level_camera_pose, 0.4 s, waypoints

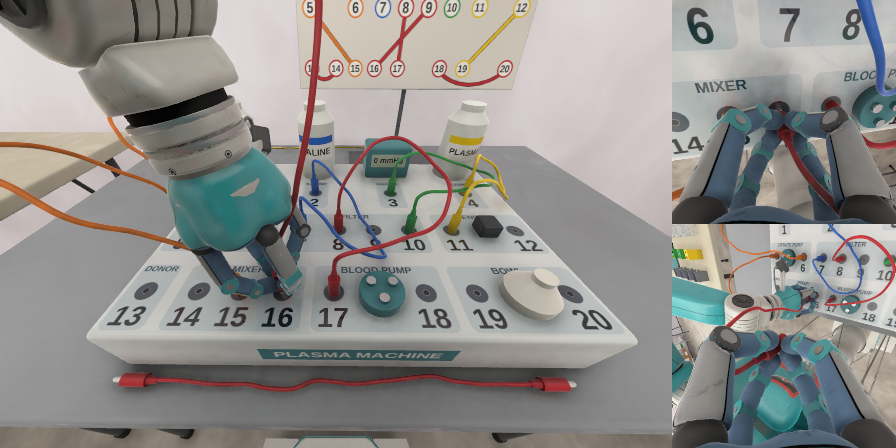R 85 -115 185, -62 78 1, 54 44 -71, 6, tips 0 -15 121, 6 0 123, 0 4 122, -13 0 121. L -57 187 136, 19 98 -2, 70 -12 70, 6, tips 0 9 121, 9 0 120, 0 -10 121, -10 0 120. Base. Head 0 41. Camera 1051, 0 66 75, 100 0 0
R521471296438578501554544429006t500500500i500500500m500500500r500500500 L486547284519598498570488570006t500500500i500500500m500500500r500500500 B500500500 E500500

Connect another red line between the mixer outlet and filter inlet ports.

R521471296438578501554544429000t501510495i480500486m500483488r511495494 L486548284520598498570488570000t500468469i461500452m500540452r539500454
